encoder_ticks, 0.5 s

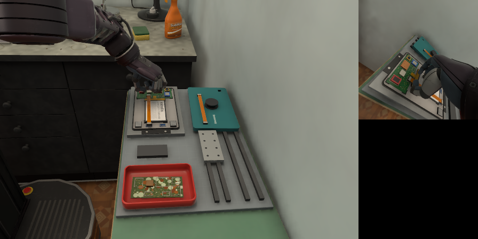R joints 102 24 -117 110 54 -68 100, 514 -24 924, -2 -1 -100, 100 -3 -2, 9, tips 15 25 91, 14 56 91, 6 36 62, -8 34 55, -17 33 50. Torso joints 652. Base. Camera 520 -646 1317, 10 78 -61, 99 -9 5
3207,2320,715,3296,2661,1279,3191,9,15,25,91,14,56,91,6,36,62,-8,34,55,-17,33,50,652,0,0,2048

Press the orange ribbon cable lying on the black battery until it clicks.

3229,2326,731,3303,2693,1268,3172,7,15,25,91,14,53,91,6,36,62,-8,34,54,-17,33,50,653,0,0,2048
